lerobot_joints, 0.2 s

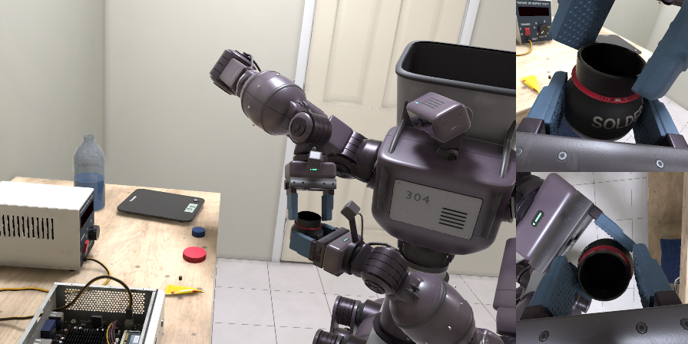R joints -16 124 53 133 -77 53 34, 525 -214 1116, 40 27 -88, 55 -84 -1, 59. L joints 65 9 -34 103 -89 50 -39, 522 -214 1066, -25 -97 0, -97 25 0, 64. Torso joints 156. Camera 1403 36 1516, -87 -37 -34, -42 90 10
{"right_j1.pos": -15.6, "right_j2.pos": 123.6, "right_j3.pos": 53.4, "right_j4.pos": 133.3, "right_j5.pos": -77.2, "right_j6.pos": 53.5, "right_j7.pos": 34.4, "right_grip.pos": 62, "left_j1.pos": 65.0, "left_j2.pos": 9.4, "left_j3.pos": -34.1, "left_j4.pos": 103.2, "left_j5.pos": -88.7, "left_j6.pos": 49.9, "left_j7.pos": -38.9, "left_grip.pos": 68, "t1.pos": 155.8}

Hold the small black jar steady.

{"right_j1.pos": -15.6, "right_j2.pos": 123.6, "right_j3.pos": 53.4, "right_j4.pos": 133.3, "right_j5.pos": -77.2, "right_j6.pos": 53.4, "right_j7.pos": 34.4, "right_grip.pos": 76, "left_j1.pos": 64.9, "left_j2.pos": 9.4, "left_j3.pos": -34.1, "left_j4.pos": 103.2, "left_j5.pos": -88.6, "left_j6.pos": 49.9, "left_j7.pos": -39.0, "left_grip.pos": 60, "t1.pos": 155.8}
